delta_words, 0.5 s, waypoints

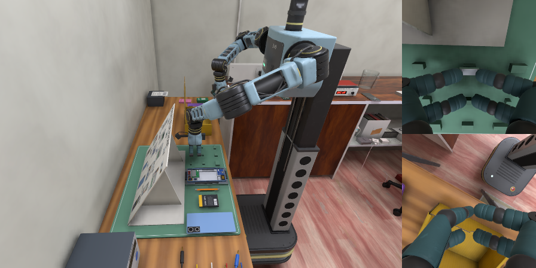R 130 536 1212, 12 99 8, 55 0 -84, 0, tips 1 0 133, 19 13 106, -19 13 105, -19 -12 105. L -20 663 846, -1 100 0, -7 0 100, 13, tips 19 15 109, 19 -15 109, -19 -11 107, -19 11 107. Base. Camera 676, 1 54 84, 100 -2 0

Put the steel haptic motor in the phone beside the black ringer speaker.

R right 0t500500500i500500500m500501500r500501500 L right 51 up 45 near 64 close 13t500497499i500504498m500500500r500500500 B500500500
